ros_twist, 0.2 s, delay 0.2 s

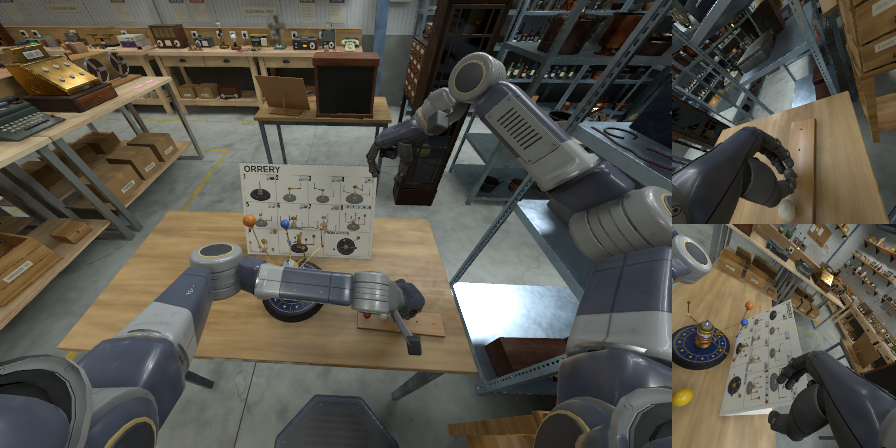R 583 -100 1172, 0 0 -100, 45 89 0, 38, tips 15 20 124, 24 73 125, 6 73 125, -10 40 66, -21 39 60. L 350 -159 898, 1 0 -100, -49 87 -1, 11, tips 15 -33 125, 24 -59 125, 6 -58 125, -9 -41 62, -21 -40 55. Base. Camera 115 2 1483, 69 3 -73, 4 -100 0

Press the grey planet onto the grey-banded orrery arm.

right_twist: {linear: {x: 0.000, y: -0.002, z: 0.000}, angular: {x: 0.00, y: 0.00, z: 0.00}}
right_gripper: {position: 0.038}
right_thumb: {thumb_x: 0.000, thumb_y: 0.000, thumb_z: 0.000}
right_index: {index_x: 0.000, index_y: 0.000, index_z: 0.000}
right_middle: {middle_x: 0.000, middle_y: 0.000, middle_z: 0.000}
right_ring: {ring_x: 0.000, ring_y: 0.000, ring_z: 0.000}
right_little: {little_x: 0.000, little_y: 0.000, little_z: 0.000}
left_twist: {linear: {x: 0.078, y: 0.163, z: 0.140}, angular: {x: 0.00, y: 0.00, z: 0.00}}
left_gripper: {position: 0.000}
left_thumb: {thumb_x: 0.000, thumb_y: 0.000, thumb_z: 0.000}
left_index: {index_x: 0.000, index_y: 0.000, index_z: 0.000}
left_middle: {middle_x: 0.000, middle_y: 0.000, middle_z: 0.000}
left_ring: {ring_x: 0.000, ring_y: 0.000, ring_z: 0.000}
left_little: {little_x: 0.000, little_y: 0.000, little_z: 0.000}
cmd_vel: {linear: {x: 0.000, y: 0.000}, angular: {z: 0.00}}
